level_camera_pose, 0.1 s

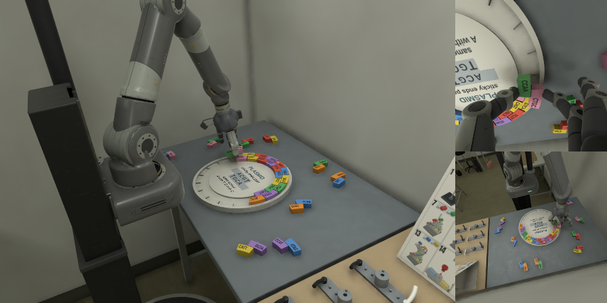R -35 647 1254, 14 99 6, -22 -3 98, 43, tips 0 -35 176, 30 98 175, 0 32 178, -30 95 176. Base. Camera 720, -4 47 88, 100 9 0
R491662564514599506478497598043t500500500i500500500m500500500r500500500 B500500500

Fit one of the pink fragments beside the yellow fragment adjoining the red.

R490662562513599506479497598029t500510498i500499500m500486496
